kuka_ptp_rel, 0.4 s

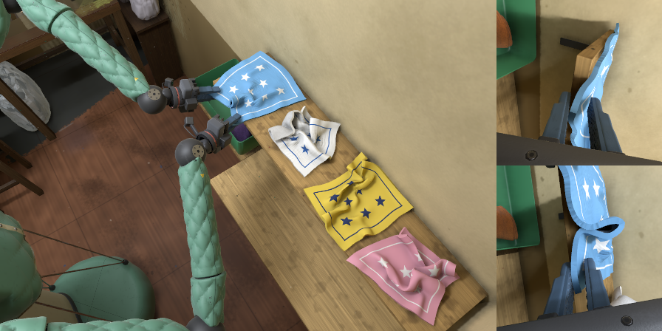R joints 53 29 -56 110 9 -62 -39, 893 -2 1119, 90 29 -31, 29 10 95, 14. L joints 106 41 -122 114 7 -53 17, 892 126 1119, 93 -20 -31, 30 -6 95, 22. Torso joints 744. Base. Camera 595 -554 2079, 23 37 -90, 84 -55 -2

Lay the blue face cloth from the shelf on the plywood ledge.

R: PTP_REL {A1 -0.10, A2 0.20, A3 0.20, A4 0.48, A5 0.25, A6 -0.20, A7 0.19}
R: GRIP(3.2)
L: PTP_REL {A1 0.16, A2 0.34, A3 0.06, A4 0.64, A5 0.17, A6 -0.27, A7 -0.15}
L: GRIP(7.9)
